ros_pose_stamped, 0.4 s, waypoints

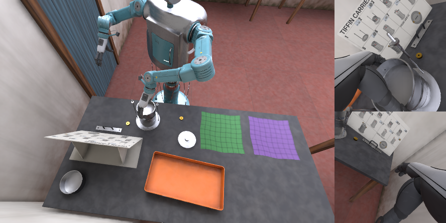R 421 -269 220, 0 -1 -100, 94 35 0, 96, tips 15 -33 110, 21 125 110, 4 127 111. L 499 196 150, -10 -3 -99, -96 -27 10, 96, tips 15 19 120, 21 -112 120, 4 -108 125. Base. Camera 800 627 965, -39 -33 -86, -66 75 2
right_pose: {position: {x: 0.4212, y: -0.2686, z: 0.2204}, orientation: {x: 0.572, y: 0.820, z: -0.002, w: 0.004}}
right_gripper: {position: 0.0960}
right_thumb: {thumb_x: 0.0152, thumb_y: -0.0327, thumb_z: 0.1098}
right_index: {index_x: 0.0213, index_y: 0.1255, index_z: 0.1105}
right_middle: {middle_x: 0.0039, middle_y: 0.1265, middle_z: 0.1115}
left_pose: {position: {x: 0.4994, y: 0.1958, z: 0.1495}, orientation: {x: 0.797, y: -0.601, z: -0.032, w: 0.040}}
left_gripper: {position: 0.0960}
left_thumb: {thumb_x: 0.0155, thumb_y: 0.0186, thumb_z: 0.1196}
left_index: {index_x: 0.0213, index_y: -0.1118, index_z: 0.1204}
left_middle: {middle_x: 0.0037, middle_y: -0.1082, middle_z: 0.1251}
base: {forward: 0.0000, left: 0.0000, turn_left: 0.000}

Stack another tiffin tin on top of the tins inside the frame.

right_pose: {position: {x: 0.4206, y: -0.2678, z: 0.2201}, orientation: {x: 0.572, y: 0.820, z: -0.002, w: 0.004}}
right_thumb: {thumb_x: 0.0161, thumb_y: -0.0333, thumb_z: 0.1101}
right_index: {index_x: 0.0212, index_y: 0.1255, index_z: 0.1104}
right_middle: {middle_x: 0.0040, middle_y: 0.1260, middle_z: 0.1119}
left_pose: {position: {x: 0.5004, y: 0.1956, z: 0.1410}, orientation: {x: 0.796, y: -0.603, z: -0.029, w: 0.046}}
left_thumb: {thumb_x: 0.0146, thumb_y: 0.0135, thumb_z: 0.1212}
left_index: {index_x: 0.0208, index_y: -0.1068, index_z: 0.1224}
left_middle: {middle_x: 0.0049, middle_y: -0.0995, middle_z: 0.1262}
base: {forward: -0.0001, left: -0.0001, turn_left: 0.000}
